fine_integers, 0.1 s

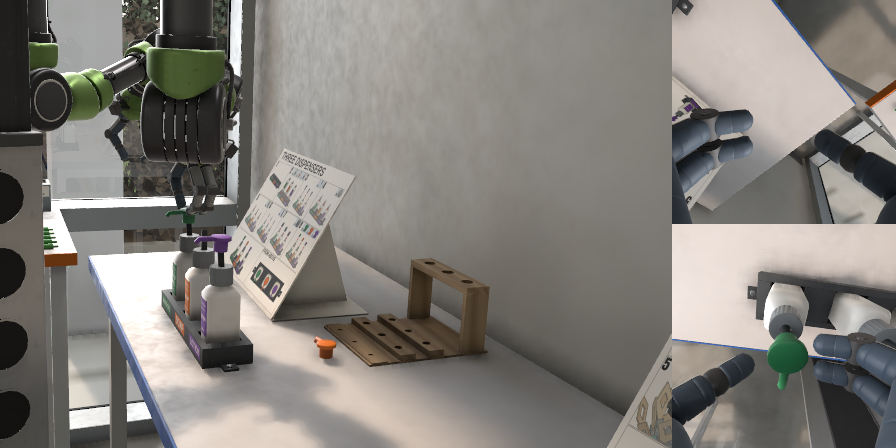R 306 104 189, -5 2 -100, -14 -99 -1, 44, tips 0 -31 130, 12 30 131, -12 30 131. L 367 386 242, 0 0 -100, -34 94 0, 45, tips 0 32 130, 12 -31 131, -12 -31 131. Base. Camera -479 -1051 464, 69 69 -20, 71 -70 5
30626,10440,18914,-31170,2197,785,4359,0,-3103,12985,1152,2965,13065,-1152,2967,13078,36694,38568,24162,5415,-30912,50,4543,0,3175,12951,1151,-3078,13081,-1152,-3078,13081,0,0,0

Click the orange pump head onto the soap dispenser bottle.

30580,10479,20062,-31390,2205,-13,4385,0,-3096,12993,1152,3049,13060,-1152,2977,13069,36678,38565,24167,5416,-30914,52,4520,0,3187,12909,1151,-3075,13010,-1151,-3075,13010,0,-10,-2
